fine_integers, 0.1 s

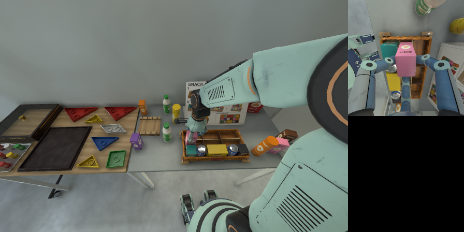R 337 58 957, 0 2 -100, 80 -60 -1, 41, tips 0 -29 146, 26 14 146, -23 13 146. Base. Camera 49 200 1490, 62 -9 -78, -14 -99 0
33746,5832,95657,-28001,-13907,-129,4079,0,-2923,14627,2630,1378,14601,-2263,1334,14587,0,0,0

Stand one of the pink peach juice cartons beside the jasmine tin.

33709,5897,93996,-28002,-13909,-159,2606,0,-1687,14131,1175,159,13901,-1103,648,14133,-18,-11,-1
